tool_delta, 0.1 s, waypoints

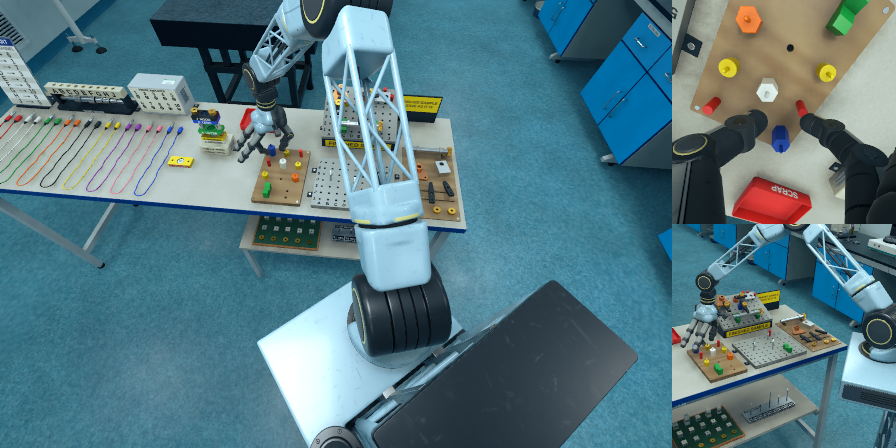R -227 770 809, -4 100 -2, -92 -5 -38, 33, tips 0 -29 175, 30 124 157, 0 27 178, -30 125 157. Camera 875, 0 85 53, 100 0 0

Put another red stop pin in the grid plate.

R491520510500499501501t500500500i500500500m500500500r500500500
